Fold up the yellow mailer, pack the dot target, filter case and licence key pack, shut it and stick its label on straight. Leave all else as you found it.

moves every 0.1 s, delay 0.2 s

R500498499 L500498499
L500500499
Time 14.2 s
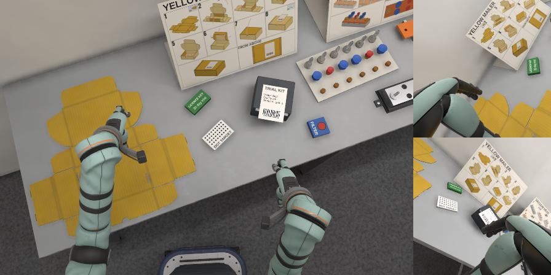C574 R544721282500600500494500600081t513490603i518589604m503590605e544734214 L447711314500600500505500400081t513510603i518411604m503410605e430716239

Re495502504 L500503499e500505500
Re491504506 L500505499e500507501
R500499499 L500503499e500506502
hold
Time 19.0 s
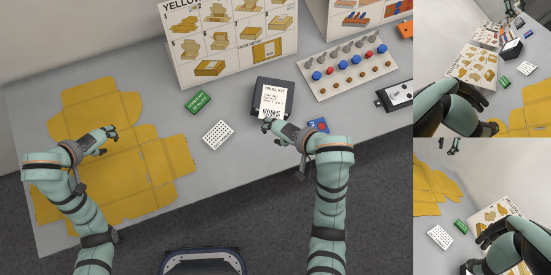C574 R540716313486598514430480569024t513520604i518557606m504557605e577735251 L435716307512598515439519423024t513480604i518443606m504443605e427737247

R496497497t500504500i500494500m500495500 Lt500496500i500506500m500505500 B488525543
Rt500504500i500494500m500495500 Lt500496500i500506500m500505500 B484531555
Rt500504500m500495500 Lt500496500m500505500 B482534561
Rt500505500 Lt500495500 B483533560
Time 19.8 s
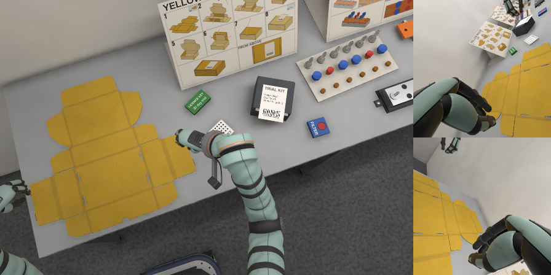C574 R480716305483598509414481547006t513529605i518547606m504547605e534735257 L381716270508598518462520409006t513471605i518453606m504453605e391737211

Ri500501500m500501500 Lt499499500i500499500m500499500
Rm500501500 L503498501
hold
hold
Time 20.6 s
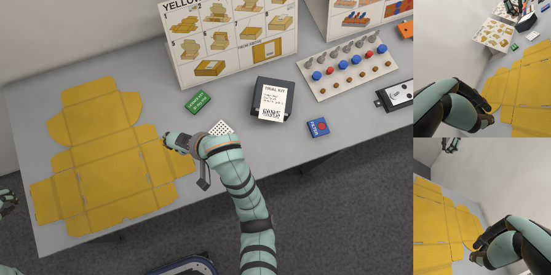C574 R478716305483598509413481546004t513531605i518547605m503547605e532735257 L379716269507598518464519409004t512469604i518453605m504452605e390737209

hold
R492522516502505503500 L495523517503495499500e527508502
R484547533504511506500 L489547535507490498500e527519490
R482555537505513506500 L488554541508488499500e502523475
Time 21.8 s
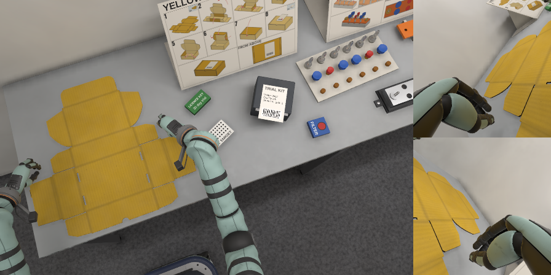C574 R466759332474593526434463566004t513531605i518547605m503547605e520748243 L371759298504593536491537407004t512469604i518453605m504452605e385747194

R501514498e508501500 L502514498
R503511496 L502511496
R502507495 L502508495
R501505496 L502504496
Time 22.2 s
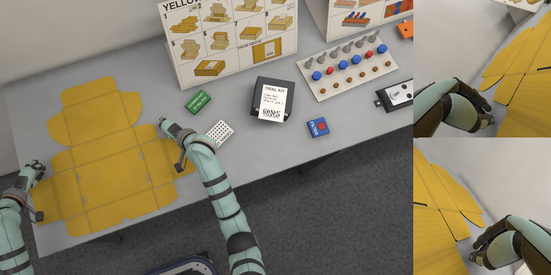C574 R466765332474593527434463566002t513533604i518547605m503547605e524749242 L371766298504593537491537408003t512468604i518453605m504452605e386749192

Rt500496501 Lt501504501
Rt501493502 Lt502506502
Rt501492502 Lt502507502
Rt501491503 Lt502508503
R499502498t501490503 L501501498t503509503
R500501496t502489503 L501501496
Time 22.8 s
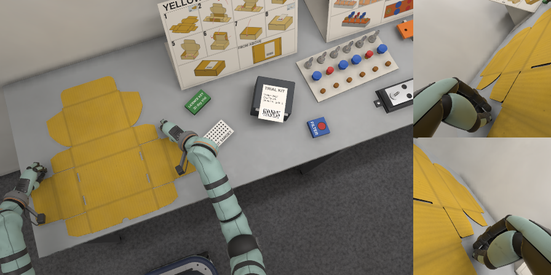C574 R466766331474593527434462566000t512536603i518547605m503547605e524749241 L371766297504593538491538408000t512464603i518453605m504452605e387749191

R501501492t502488503 L502501493t503511503
R503502489t502487503 L503501490
R504502486t502487503 L505501486t501512503
R506502483t502486503 L506501483t501513503
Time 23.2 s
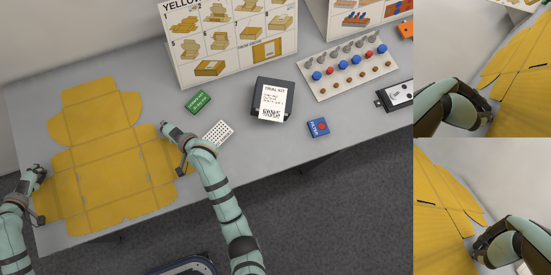C574 R467766329474593527435462566000t512535603i518547605m503547605e525751239 L372766295504593538491538408000t514465603i518453605m504452605e387751189

R507502479t502485504 L507502479t500513503
R509502476 L509502476t500514503
R511503472t501485503 L510502473t499514503
R512503469499500500500t501485503 L511502470t499514503e499508470
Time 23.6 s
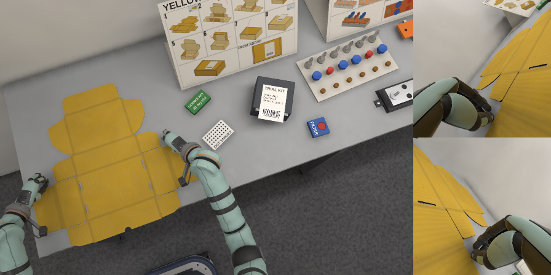C574 R469766320474593527435462566001t513534604i518547605m503547605e528755232 L375766286503593538491538408001t514466604i518453605m504452605e389755181

R513503466t501484503 L513503466e498508465
R513503465 L514503465t499514502
R508503477t500484503 L510503477
R503504491 L504503492t500515502
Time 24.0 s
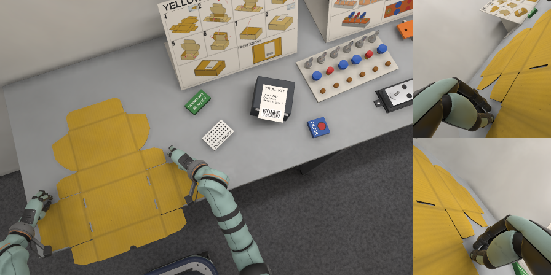C574 R475766306473592527435462566002t514533604i518547605m503547605e534759219 L380766272503592538492538408002t513467604i518453605m504452605e390759167

hold
Rt500484502
R500502499t500481502i500502500m500502500 L499502500499500499500
R498493496502495499500t500474501i500508500m500508500e501499502 L493494505498497486500
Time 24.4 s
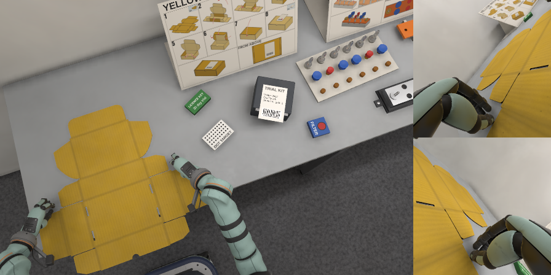C574 R476766304473593527435462566002t513533604i518547605m503547605e535760218 L381766270504593538491538408004t513469604i518453605m504452605e390759166

R495481492505490498500t500473501 L485484511496493472500
R491481486506488498500t500480499 L483482514496492466500t499504501
R486487477505488498500t499501499 L485487514496492466500t500492499
R477494460504489498500t499513499 L488493514496493468500t500489498
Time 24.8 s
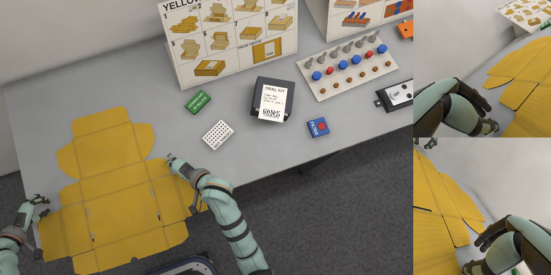C574 R473760301472592529427460555034t513508605i518555605m503555605e537759219 L377761274533588534512532406016t513481606i518453605m504452605e385756173

R467498443504491499500t500516500 L490498515497493471500
R459499431504492499500e500506472 L491502517497493474500t500495499
R455500424503493499500e503504477 L492503518497494477500
R457502426501494499500e499503481 L494503519498495480500
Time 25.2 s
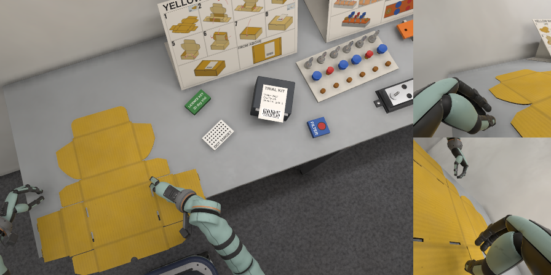C574 R459759278471590531419460542022t513521605i518555605m503555605e537761209 L373760282566567534533516407005t513470605i518453605m504452605e382752181

R462501435501495500500e499501492 L495503520498495483500
R474503454e500500497 L496503519498496486500
R486505473 L497504518499497489500
R494510488 L498503516499498493500
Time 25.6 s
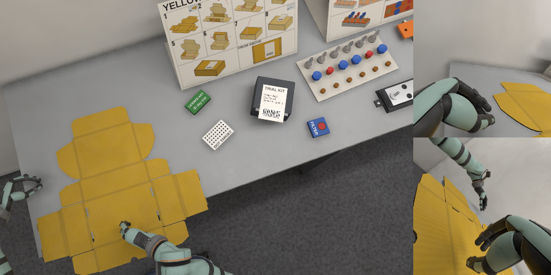C574 R442760251470590532416459535020t513522605i518555605m503555605e536762203 L371761291580547537541502409004t513469605i518453605m504452605e382748190

R499514496500499500500 L499502514499498495500
R501512499500499500500 L504502513
R502509499 L510503511
R501507499 L517502510
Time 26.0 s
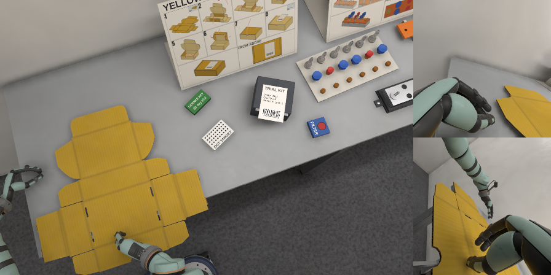C574 R441765248470590532415460535019t513523605i518555605m503555605e537762201 L371763298583540538543497410004t513469605i518453605m504452605e382743197

R501506499t500499500 L524501511
R501503499 L533500512e510504502
L539499513e507504499
Rt500498500 L534498511e503502500
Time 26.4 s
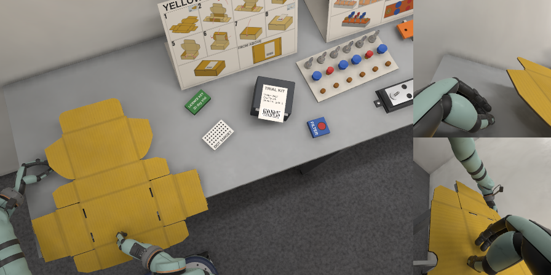C574 R441768247470590531415460535019t513524604i518555605m503555605e538762200 L381764303583541538543497410004t513469605i518453605m504452605e386744199

R500498500 L525498508e501500500
R500494500t499497500 L514499504e500499501
R500488501
R499483511t499498500 L501498499
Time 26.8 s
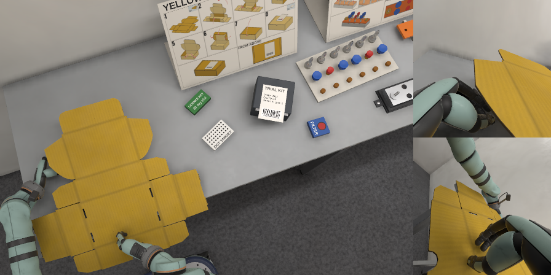C574 R441767248470590531415460535019t513523604i518555605m503555605e538762201 L392764307583541539543497410004t513469605i518453605m504452605e387745198

R497480523t500499500
R495480536t500501500
R494483544
R495493534
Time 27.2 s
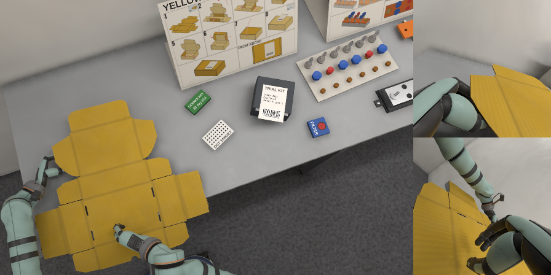C574 R439760258470590531415460535021t512522604i518555605m503555605e533762211 L392764307583541539543497410004t513469605i518453605m504452605e387745198

R496505519
R498513508
R500516502 L501497498
R501514500 L501495498
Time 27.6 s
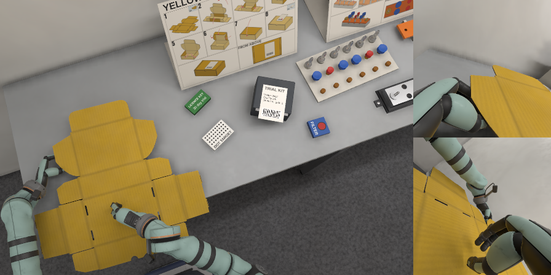C574 R437761268470590531415460535020t513523604i518555605m503555605e531760219 L392764307583541538543497410004t513469605i518453605m504452605e387745198

R502512499 L502491497501501498500
R501509500t501497501 L502481494502502496500
R499507501t502494502 L503471491502502495500t501500500
Rt503491503 L504467487502503494500
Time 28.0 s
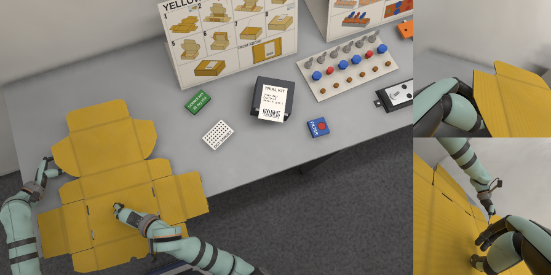C574 R438765268469590531415459535013t511530602i518555605m503555605e533760218 L393760305584538538542497409004t512469604i518453605m504452605e386746197

Rt503488504 L506466484502504495500t502500500
Rt503487504 L509466478501506497500
Rt504486504 L511467471500508498500t504501501
Rt504485504 L514473466500509500500
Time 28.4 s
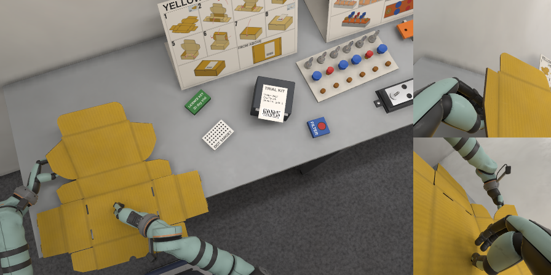C574 R438765268470590531415459535013t511530603i518555605m503555605e533760218 L396745298589531534537497407003t511468604i518453605m504452605e382747191

Rt505484503 L516479463500509501500t504502501
Rt505483503 L516486461500508502500t503503501
Rt506482503 L516491461499507502500e494507474
Rt506480503 L516497462499505502500t502504501e499508473
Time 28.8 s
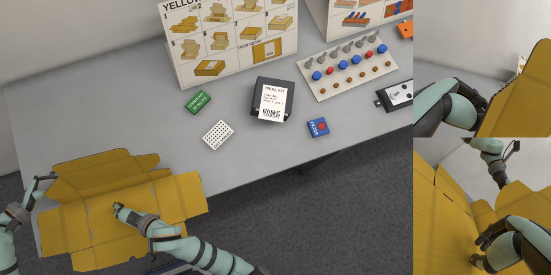C574 R438765268469590532415459534014t511529603i518555605m503555605e533760218 L402736281591533524526497403002t513467604i518453605m504452605e377749181

Rt507479503 L514502465499503502500e501508471
Rt507478503 L511505470499501502500
Rt507478502 L509506478500500502500t500504501
R501507499t507477502 L502501497t499504501
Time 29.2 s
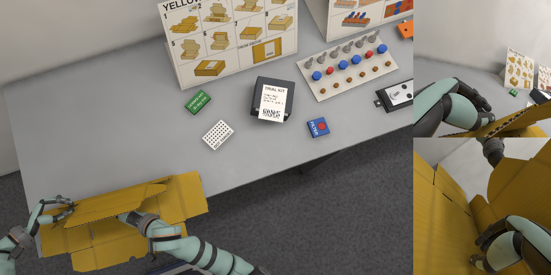C574 R438764269469590532415459534015t511528604i518555605m503555605e533760218 L408737265591537520522497403003t515468605i518453605m504452605e377753168

Rt508476502 L495494517t498504500
Rt508475502 L489492532
Rt508474502 L485494542500499501500t498502500e496487539
Rt508473502 L482500547500495503500t498501500e504490539
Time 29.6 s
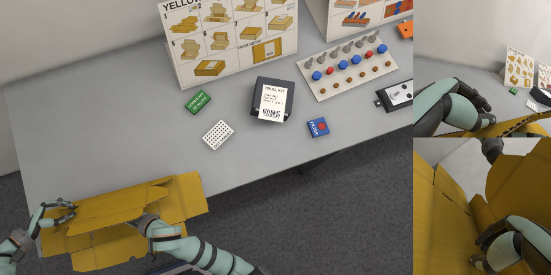C574 R438764269469590532416459534015t512528603i518555605m503555605e533760218 L406736271591537519522497402006t514471605i518453605m504452605e375751173

Rt509473502 L481508547501490505500t498500500
R501507499t509472502 L477513537502488506500t499499500
R500507499t509471501 L471515523502490507500t499498500
R498507499t509471501 L465516513502492507500
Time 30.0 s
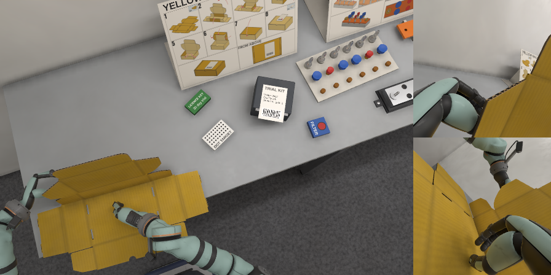C574 R438764269469590532416459534016t512527604i518555605m503555605e533760218 L397739290586542529532500405006t512471605i518453605m504452605e377747187

R497507499t509470501 L460516508502493507500t500498500
R496507500 L463511502502493508500
R495505501 L470503496500494509500t501499500
R495496501t510475500 L477494486496495511500
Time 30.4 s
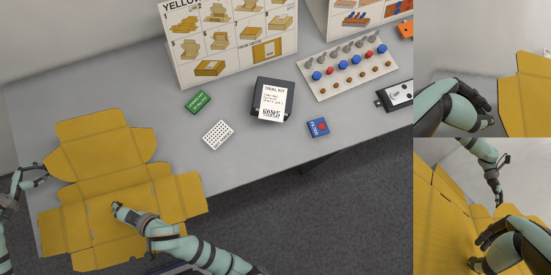C574 R436764269470590532415459534021t512522604i518555605m503555605e531760219 L381746294578549539541507409004t512469605i518453605m504452605e375745188

R496485501t510478500 L483488478493497513500
R498486500t508485499 L491491483494498509500
R500492499t497509500 L499495492
Rt493521500
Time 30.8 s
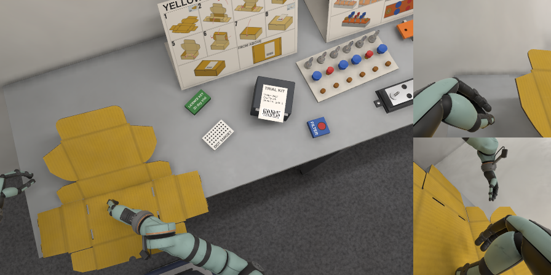C574 R434760270470590531415460535043t521499605i518555605m503555605e528759221 L372744288567564539545507411004t513469605i518453605m504452605e368743182

Rt492521499
Rt495514499
Rt498507499
hold
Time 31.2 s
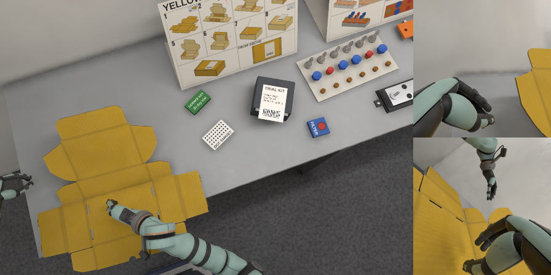C574 R434759270470590531415460535023t513520605i518555605m503555605e528759221 L372744287566564538545507411004t513469605i518453605m504452605e368743182

R501498498
hold
hold
L501498500
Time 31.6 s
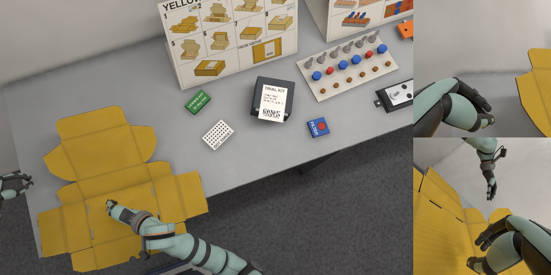C574 R434759270470590531415460535020t513523604i518555605m503555605e528759221 L372744287567564538545507411004t513469605i518453605m504452605e368743182

hold
L504500496501503508500e503502500
L509505489503508523500
L512509484505512532500
L512510483505513534500
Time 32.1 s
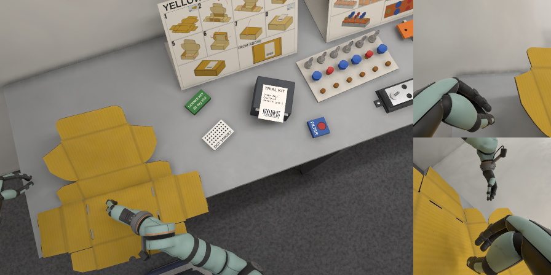C574 R434759270470590531415460535020t513523604i518555605m503555605e528759221 L373745286561570537541512410004t513469605i518453605m504452605e369744180

L511511484504512532500
R502500499 L511512486503510528500
R504503498 L510512487503509523500
R507506497 L509513488503507519500
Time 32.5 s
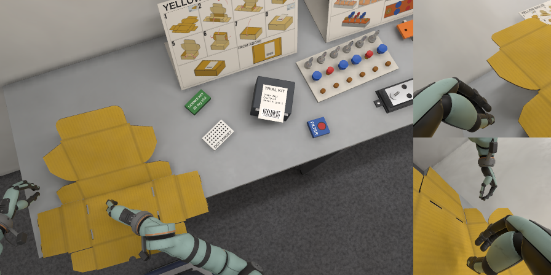C574 R434759270470590531415460535020t513523604i518555605m503555605e528759221 L377751279527590535512533406004t513469605i518453605m504452605e368746173

R508508496 L507513489502505514500
R506508496 L506513491501504509500
R504508498 L505514492500502505500
R502506499 L503517493500501502500
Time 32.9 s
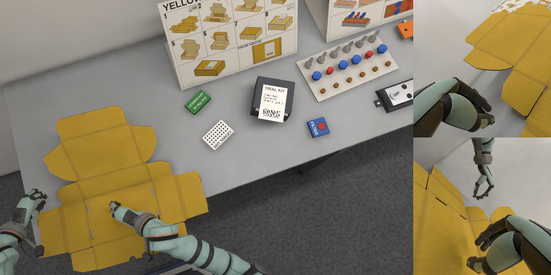C574 R437762268470590531415459535020t513523604i518555605m503555605e532760219 L379757274506593537494538408004t513469605i518453605m504452605e369748167

R501504499 L502517494e509507492
L502514495e508507493
Rt501497501 L502509496e504504495
L502505497e502502496
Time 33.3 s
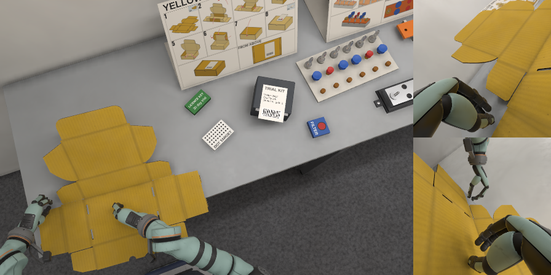C574 R438764268470590531415459535017t512525604i518555605m503555605e533760218 L380765272504593538491538408004t513468605i518453605m504452605e372751163

Rt501496501 L502502497t501506501
Rt501495501 L502502497t501508502
Rt502495501 L502501497t502511503
Rt502494502 Lt503513504
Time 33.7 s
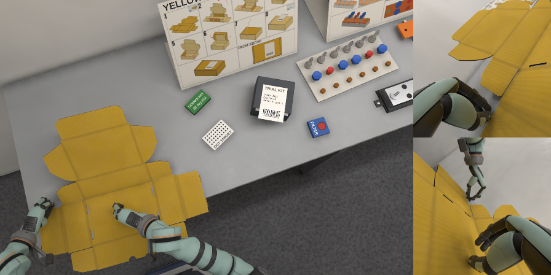C574 R438764268470590531415460535017t512526604i518555605m503555605e532760218 L381766270503593538491538408000t511461602i518452605m504452605e373751162

R500501501t502494502 L501499498t504514504
R499498501 L501496499t504515504
R497492501t502493501 L501488501t504515504
R495483502t501494501 L500477502
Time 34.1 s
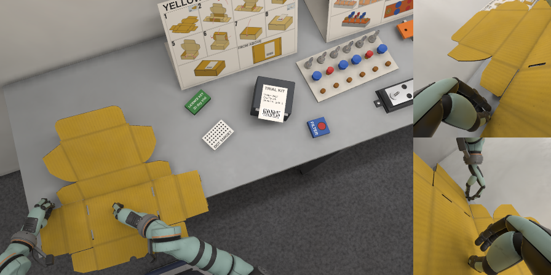C574 R438764268470590531415460535018t513525604i518555605m503555605e532760219 L381766270503593538491538408000t512465603i518452605m504452605e373751162

R495480501t499500500 L500474502t500501500
Rt499503499 L500485500t498494499
R501496499t499504499 Lt498492498
hold
